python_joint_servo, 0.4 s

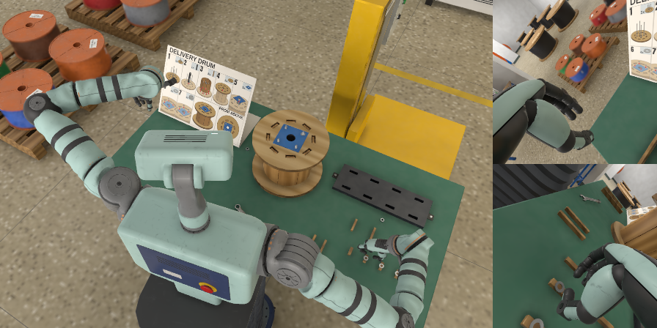R joints -14 63 4 91 -106 93 59, 270 -464 36, -1 0 -100, 18 98 -1, 10, tips 14 23 91, 14 56 92, 5 36 63. L joints 100 93 -86 125 122 -128 161, 398 375 348, 0 0 -100, -41 -91 0, 27, tips 13 -20 104, 18 -59 105, 3 -59 105. Torso joints 346. Base. Camera -332 -259 1289, 54 21 -82, 34 -94 -1
right.servo_j([-0.236, 1.105, 0.061, 1.583, -1.854, 1.628, 1.038])
right.gripper.move(0.010)
right.move_thumb(0.014, 0.023, 0.091)
right.move_index(0.014, 0.056, 0.092)
right.move_middle(0.005, 0.036, 0.063)
left.servo_j([1.753, 1.620, -1.494, 2.185, 2.133, -2.234, 2.806])
left.gripper.move(0.027)
left.move_thumb(0.013, -0.020, 0.104)
left.move_index(0.018, -0.059, 0.105)
left.move_middle(0.003, -0.059, 0.105)
torso.move(0.346)
base.move(0.000, 0.000, 0.000)

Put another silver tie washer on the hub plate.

right.servo_j([-0.218, 1.075, 0.033, 1.550, -1.853, 1.613, 1.013])
right.gripper.move(0.011)
